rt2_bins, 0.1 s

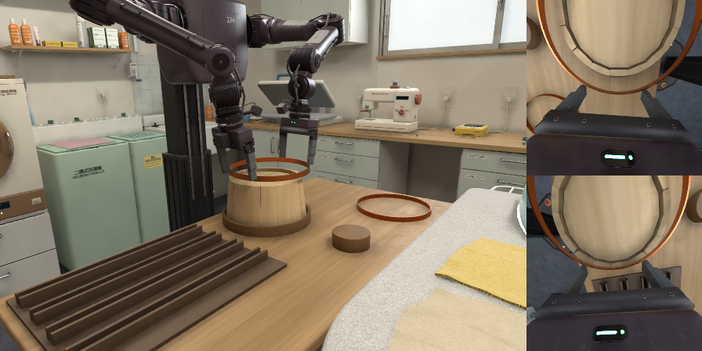R 412 -233 161, 2 14 -99, 100 -9 0, 101. L 434 -8 160, -2 -12 -99, -100 9 1, 101. Base. Camera 1082 -892 401, -64 72 -26, 75 66 -3

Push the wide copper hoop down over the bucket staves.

0 129 123 128 128 128 128 23 128 123 128 128 129 129 22 128 128 128
